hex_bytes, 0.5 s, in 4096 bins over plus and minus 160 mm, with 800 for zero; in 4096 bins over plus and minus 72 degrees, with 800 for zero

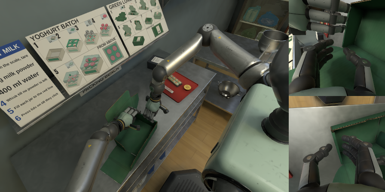R 19 776 508, -11 99 -11, -64 -15 -76, 26, tips 0 -22 145, 23 21 147, 0 21 147, -23 23 146. L -82 732 492, 41 54 74, -27 84 -47, 26, tips 0 27 147, 23 -17 147, 0 -17 147, -23 -18 147. Base. Camera 886, -3 76 65, 100 4 0

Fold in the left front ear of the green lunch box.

7478E879B840820445AE08007AB7FA8008527FB800853801800846802A109F93DB7F98868C0B678008297FC8007AB8008007AB8008007A5801800800800
